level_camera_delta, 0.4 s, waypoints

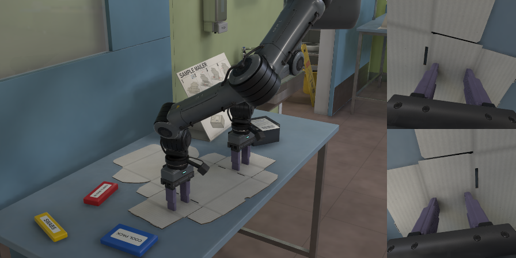R 151 709 1446, 0 100 0, -64 0 -77, 48. L -60 709 1194, -1 100 1, -64 0 -77, 48. Base. Camera 1574, -1 37 93, 100 2 0

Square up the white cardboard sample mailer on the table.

R512503490500497500501 L518503483499497500501 B500500500
